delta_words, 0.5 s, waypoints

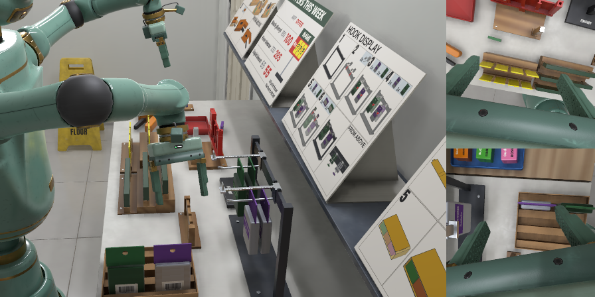R -66 608 1025, 18 91 -38, -91 0 -42, 93. L -163 493 1684, 25 97 3, 14 0 -99, 110. Base. Camera 856, 2 43 90, 100 -4 0

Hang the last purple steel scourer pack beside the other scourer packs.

R left 18 down 78 near 36 cw 16 L right 0
